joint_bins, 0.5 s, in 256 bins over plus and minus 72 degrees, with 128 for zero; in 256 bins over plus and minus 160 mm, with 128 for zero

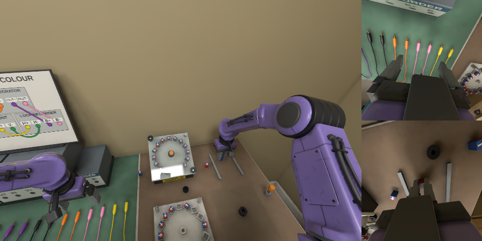R joints 123 18 5 83 -8 -48 16, 560 -328 25, 0 0 -100, -1 -100 0, 15. L joints 157 39 9 126 -42 -57 54, 410 280 122, 0 0 -100, 0 -100 0, 94. Torso joints 784. Base. Camera 135 -17 653, 77 -16 -62, -20 -98 0

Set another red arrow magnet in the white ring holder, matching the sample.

146 127 128 156 116 138 114 0 128 128 128 128 128 128 128 255 128 128 128 128
